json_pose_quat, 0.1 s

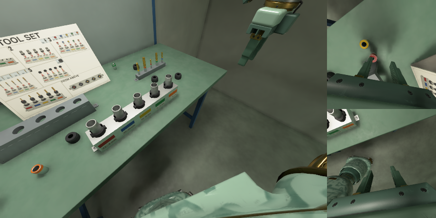R 433 -388 251, 0 0 -100, 36 -93 0, 49. L 539 532 64, 0 1 -100, 96 -28 -1, 49. Base. Camera 195 -24 420, 59 -20 -78, -32 -95 0
{"right": {"position": [0.433, -0.388, 0.251], "rotation": [0.001, -0.983, -0.183, 0.002], "gripper": 0.049}, "left": {"position": [0.539, 0.532, 0.064], "rotation": [0.004, -0.800, -0.600, -0.001], "gripper": 0.049}, "base": [0.000, 0.000, 0.000]}

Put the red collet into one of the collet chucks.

{"left": {"position": [0.520, 0.536, 0.063], "rotation": [0.004, -0.765, -0.644, 0.000]}}
